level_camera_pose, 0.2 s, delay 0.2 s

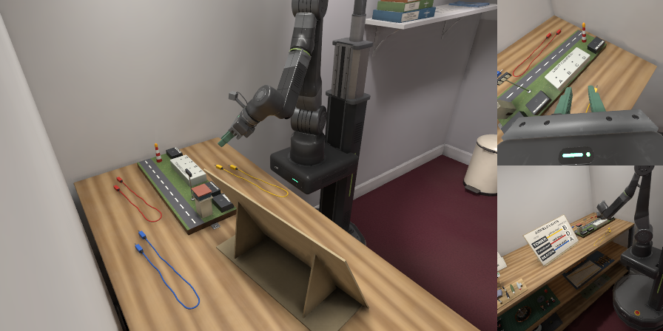R -111 541 1065, -70 70 16, 23 0 97, 30. Base. Camera 690, -2 52 85, 100 4 0
R472635516430570516523500597030 B500500500

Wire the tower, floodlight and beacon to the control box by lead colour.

R471648523440571537552500585030
